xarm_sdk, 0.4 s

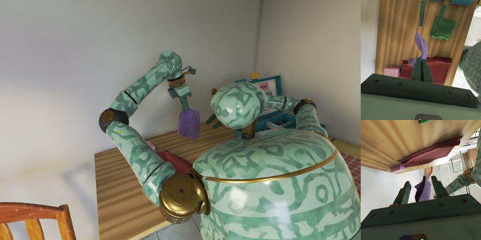R 525 -76 167, -4 87 -49, -100 -5 -1, 53. L 514 61 285, 15 -29 -94, -99 -4 -14, 3. Base. Camera -156 337 544, 86 -32 -40, -37 -92 -8
right.set_servo_cartesian([524.8, -75.9, 166.6, -178.7, 60.5, -86.0])
right.set_gripper_position(412)
left.set_servo_cartesian([514.5, 60.7, 284.7, -171.4, -17.2, -90.2])
left.set_gripper_position(21)
base.move(0.0, 0.0, 0.0)

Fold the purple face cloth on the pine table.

right.set_servo_cartesian([527.6, -77.3, 170.0, -179.4, 54.2, -86.6])
left.set_servo_cartesian([517.1, 57.3, 259.6, -174.3, -15.7, -93.8])
left.set_gripper_position(0)
base.move(-0.1, 0.0, 0.0)
